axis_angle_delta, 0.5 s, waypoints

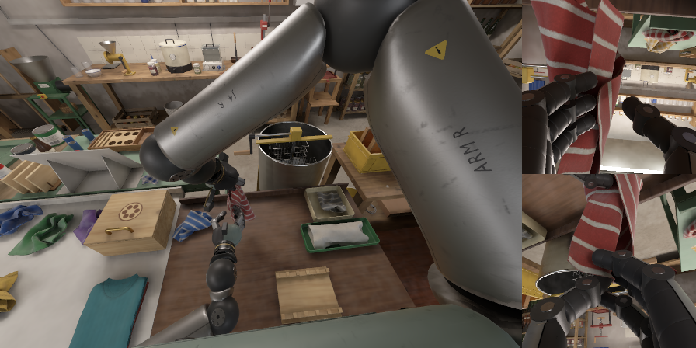R 511 41 354, 52 -22 -83, 37 93 -1, 0, tips 0 -7 145, 23 -5 144, 0 10 150, -23 -6 144. L 483 71 206, 95 -3 -31, 3 100 0, 24, tips 0 22 145, 23 -20 147, 0 -20 147, -23 -20 147. Base. Camera 134 -7 779, 68 -8 -73, -11 -99 0

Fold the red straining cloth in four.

right position: 0.0 0.0 0.0; rotation: -0.55 -0.12 0.82 0.4; thumb: 0.0 1.1 -0.5; index: 0.0 0.1 0.0; middle: 0.0 -1.5 -0.6; ring: 0.0 0.1 0.0
left position: 0.6 0.3 0.0; rotation: -0.70 0.64 -0.31 0.7; thumb: 0.0 0.0 0.0; index: 0.0 0.1 0.0; middle: 0.0 0.1 0.0; ring: 0.0 0.1 0.0
base: -0.1 0.0 0.0
